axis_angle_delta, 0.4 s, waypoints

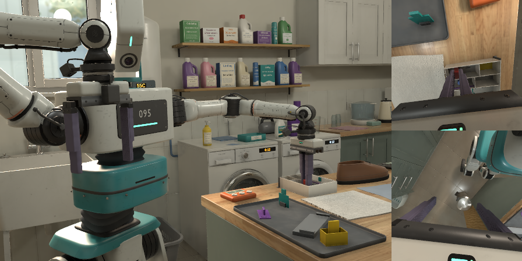R 269 -258 1132, 0 0 -100, 0 100 0, 128. L 402 588 911, 0 0 -100, -88 48 0, 13. Base. Camera 893 -782 1279, -58 80 -11, 81 58 -4

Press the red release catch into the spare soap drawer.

right position: 0.0 0.0 0.0
left position: 0.0 0.0 -1.4; gripper: 0.0
base: 0.0 0.0 0.0
